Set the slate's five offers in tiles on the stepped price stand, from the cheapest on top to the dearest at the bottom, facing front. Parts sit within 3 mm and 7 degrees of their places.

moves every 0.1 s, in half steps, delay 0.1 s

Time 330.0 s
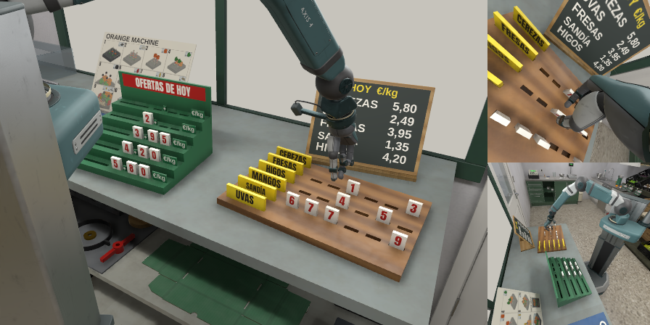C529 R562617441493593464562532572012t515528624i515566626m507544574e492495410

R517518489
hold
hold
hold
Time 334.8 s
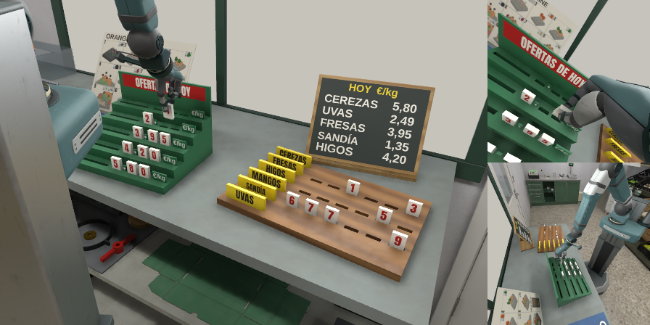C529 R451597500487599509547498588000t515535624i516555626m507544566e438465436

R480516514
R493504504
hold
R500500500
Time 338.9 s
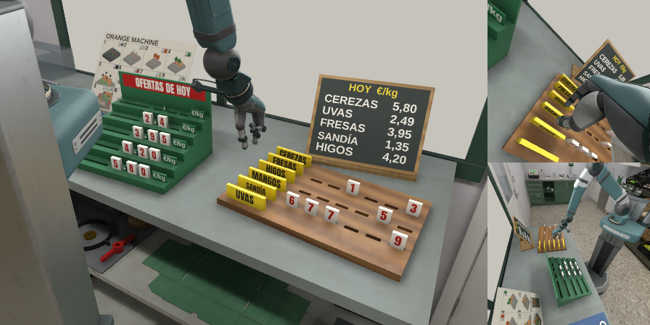C529 R511604458502599487565509576013t515527625i515567626m506544574e468467420

R601510426484506501500
R601510426486506502500
R604510427486504502500
R604510427486502502500
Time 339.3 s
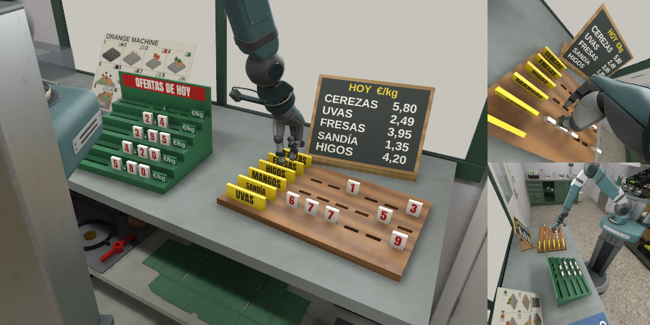C529 R533606442500597476568518571013t515527625i515567626m506544574e478471412

R601514426487502504500
R600514428487502504500
R600516428489500505500
R600516428489498505500
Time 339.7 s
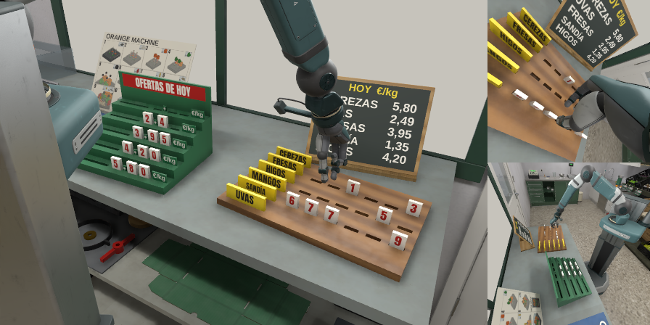C529 R554609427496594467568527568013t515527625i515567626m506544574e488480404

R598520429489496505500
R597522431490496507500
R590526435491496505500
R578528443493496504500
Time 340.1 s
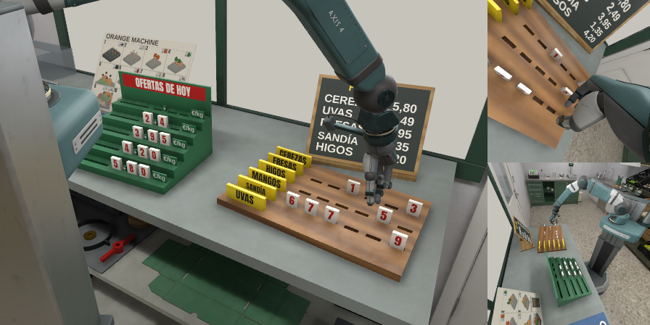C529 R575613411491591459564537567013t515527625i515567626m506544574e498495396

R556528461496496501500
R535526476497498500500
R516516488
R506506495
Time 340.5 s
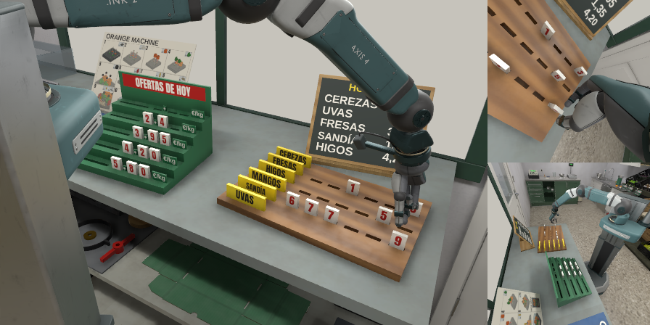C529 R585619403490589456562540567013t515527625i515567626m506544574e503511391

hold
hold
R501518501
R501536501
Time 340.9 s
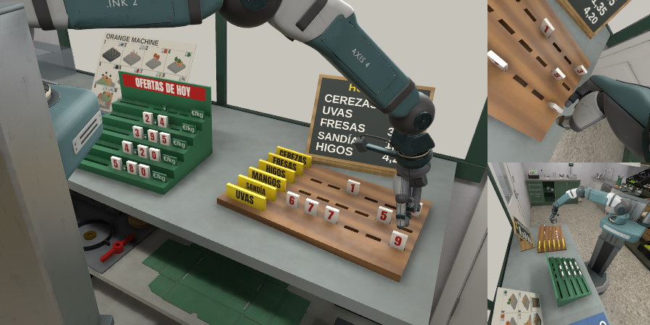C529 R586620403491589456562540567013t515527625i515567626m506544574e503512391

R500542500
R500536500
R500526500
R500516500t500506500i500495500
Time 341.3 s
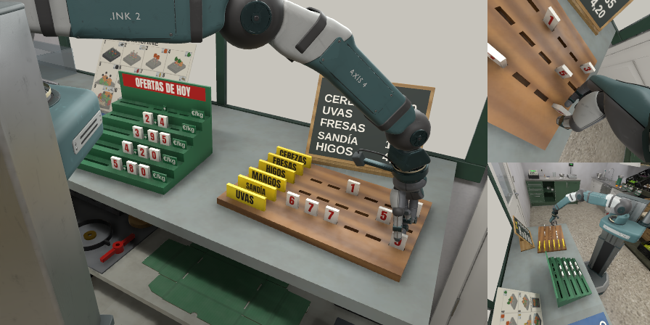C529 R586628403490589456562540567013t515527625i515567626m506544574e503520391

hold
Rt500506500i500494500
Rt500505500i500494500
Rt500505500i500494500
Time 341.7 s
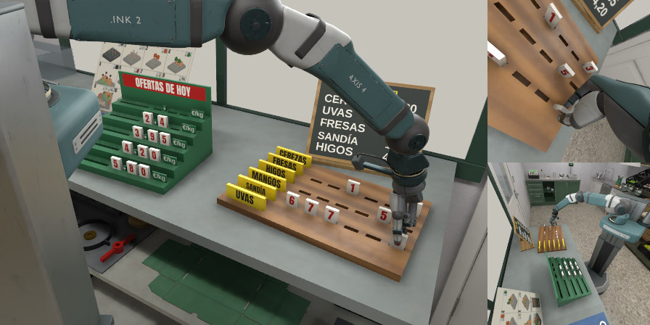C529 R586630403491589456562540567004t515533625i515562626m506544574e503522391

Rt500505500i501494500
Rt500502499i500497499
Rt500506498i501493498m500500498
R497500500m500500497
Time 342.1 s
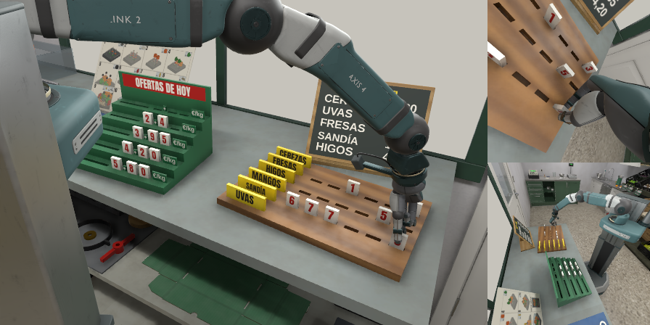C529 R586630403491589456562540567001t515535625i516559626m506544574e503522391

R493496504500498500500t501507498i501492498
R487492507m500500497
R487492507500498500500m500500497
R489494505m500500497
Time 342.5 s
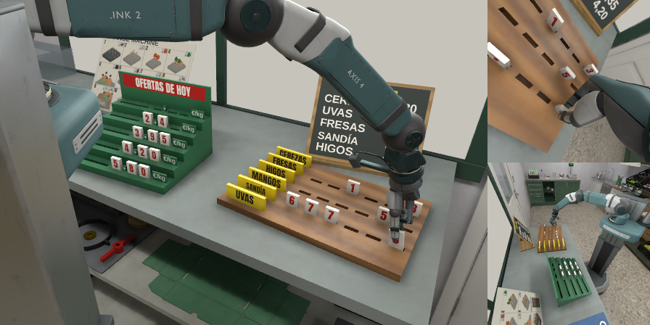C529 R585629404491589456562540568000t516536624i516558626m506544571e503519392

R493490504
R496482504t499506498m500500497
R493474504
R486464508
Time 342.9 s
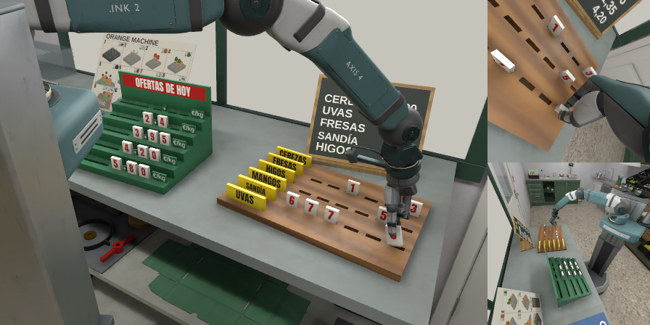C529 R583626405491589456561540568000t516537624i516557626m506544568e503516392

R468454522501500499500
R447446537503500497500
R425446552504502496500
R409452561509504495500
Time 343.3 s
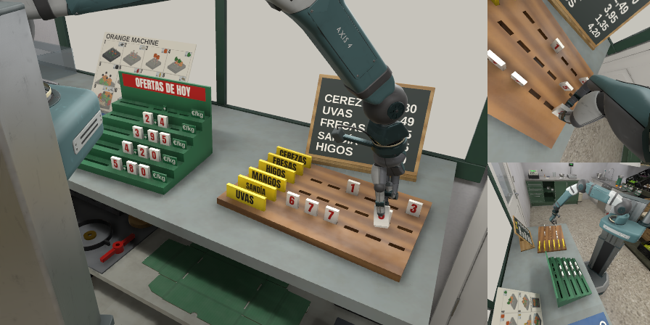C529 R575616411493590458562537569000t515537624i516557626m506544567e500501395

R403458567509504495500
R400464569510502496500
R398470569510500496500
R398472569511500497500
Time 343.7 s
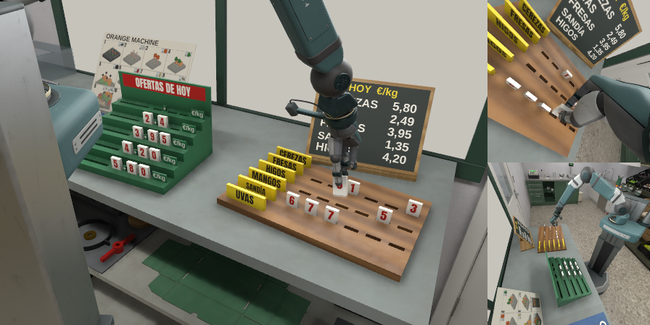C529 R554607426497593464565529570000t515537624i516557626m506544567e490482401

R399474571511500497500
R398478572511498497500
R396480573513496499500
R396480573514496498500
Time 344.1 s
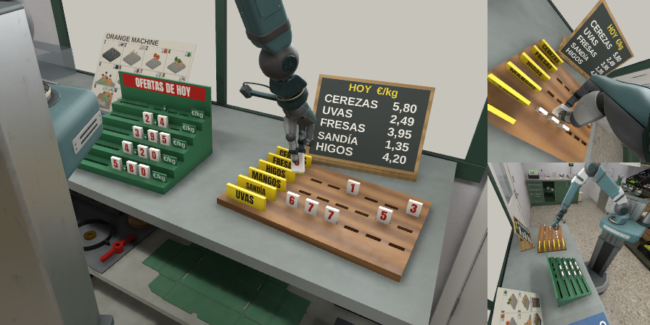C529 R532602441500596473565521574000t515537624i516557626m506544567e479470408

R396482573516496499500
R396484573514494500500
R397486575514492500500
R396488576516492502500
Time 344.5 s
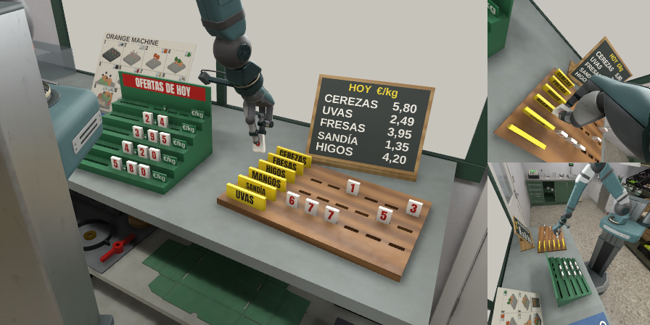C529 R510598456502599483562512578000t515537624i516557626m506544567e467463415

R395490575515492505500
R395492575515490505500t501505499
R395494575515490505500
R396496576517490506500
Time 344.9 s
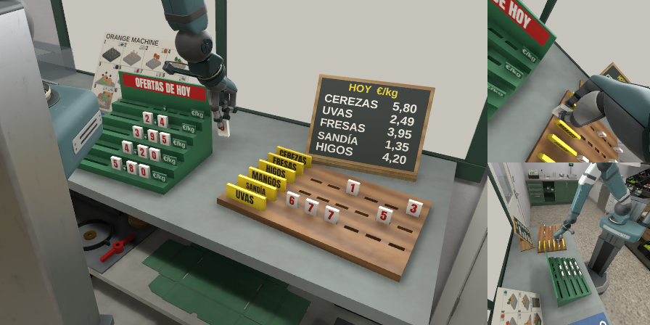C529 R486596474501600496555503583000t515537624i516557626m506544567e454461424

R396498576515490508500
R396502576515490508500
R405508574514490509500
R416514566511492509500
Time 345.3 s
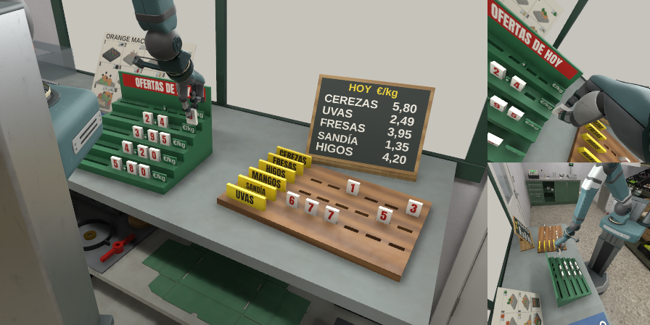C529 R467596489496600506549497587000t515537624i516557626m506544567e446462430

R439520549510494507500
R462524533
R481516518504498502500
hold
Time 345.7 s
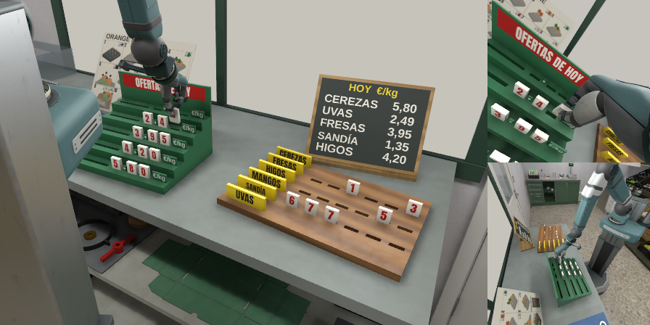C529 R456600498492599511546494588000t515537624i516557626m506544567e441467437

hold
hold
R500512506497504506500
R503524511494506508500
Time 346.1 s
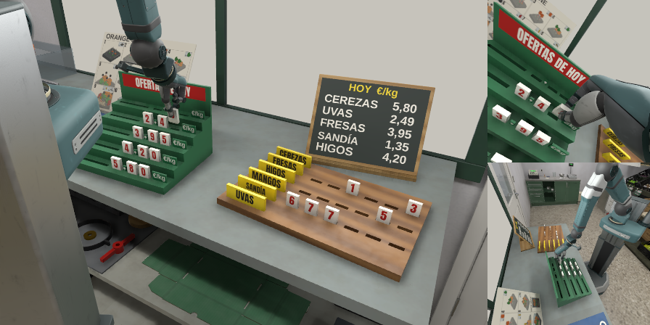C529 R456601499492599512547494588000t515537624i516557626m506544567e440468438

R501524510
R501518504
R500516500
R501514501
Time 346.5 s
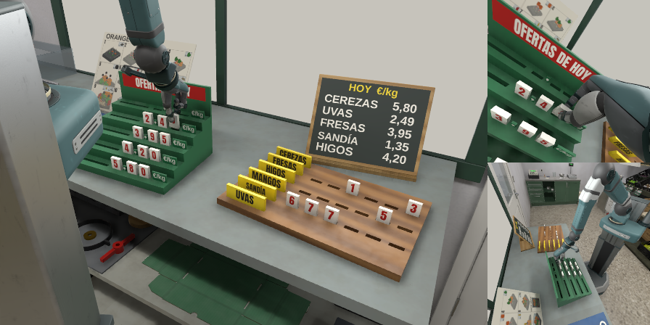C529 R456606500489599509549497587000t515537624i516557626m506544567e441472441

R500512503504500499500
R499510501509500497500
R499510501510498496500
R499510501511498495500
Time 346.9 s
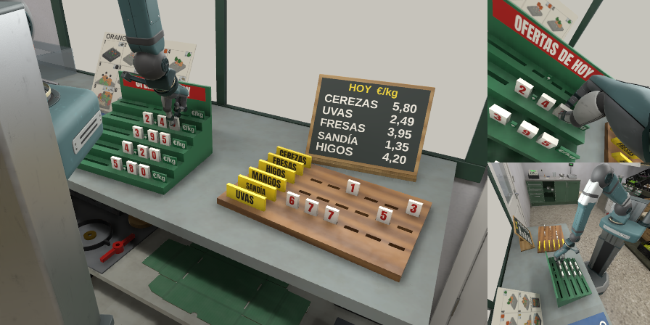C529 R456608501490599513549493587000t515537624i516557626m506544567e442474442

hold
hold
hold
Rt500503499i501495498
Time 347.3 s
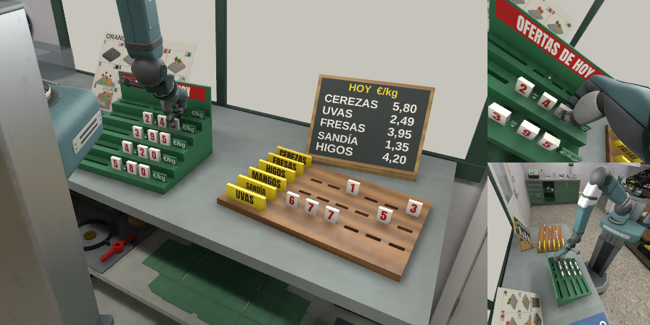C529 R455609501492598517548489587000t515537624i516557626m506544567e442476444

Rt500501500i500498500
Rt500499500i500501500
Rt500497500i499503500
Rt500495500i499505500
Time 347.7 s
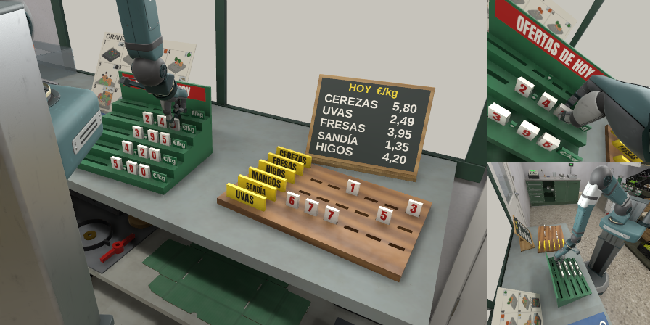C529 R455609501492598517548489587000t515536625i516558626m506544567e442476444

Rt500494499i499507499m500499503
Rt500497500i500504500m500498504
Rm500499504
R500498500m500499503
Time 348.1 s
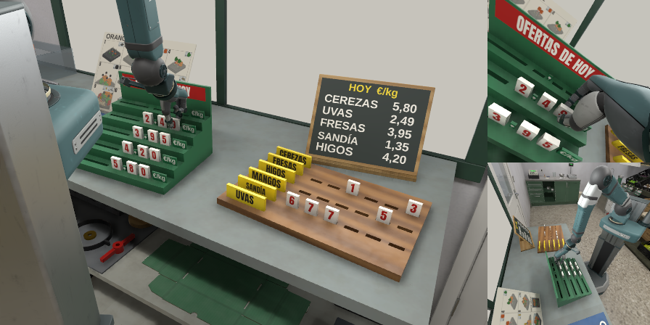C529 R455609501492598517548489587008t515530624i515563626m506543570e442476444

R499484499m500500502
R502470496i500499499m500500502
R516470491499502499500m500501502
R536478485494504497500t500497500i499503500
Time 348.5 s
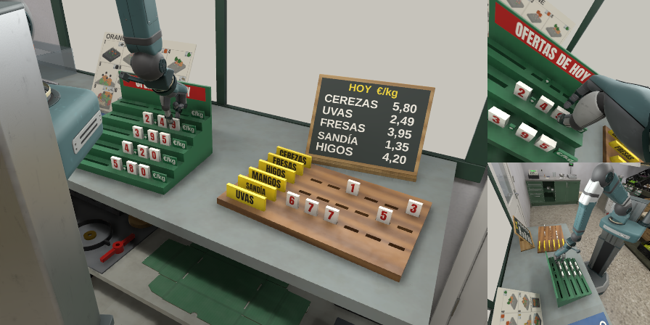C529 R456605500492598517548489587007t515531625i516563626m506542572e442473442

R563486476490506495500
R589492466487510495500m500501501
R607496459486512494500i500501500
R619500457483510494500
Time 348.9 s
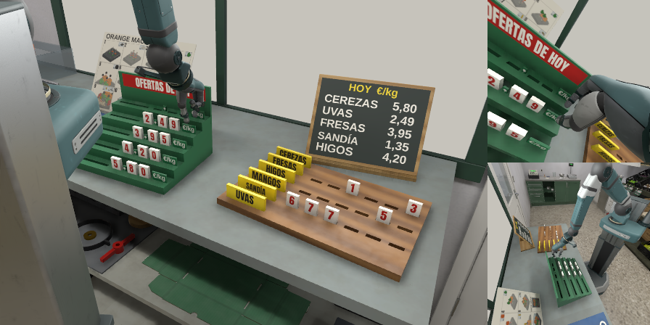C529 R471602494496599510553493585012t515528625i515566626m506543574e447469437

R622502454482510495500
R624504451482510495500
R626506453483510497500
R626510453483508497500
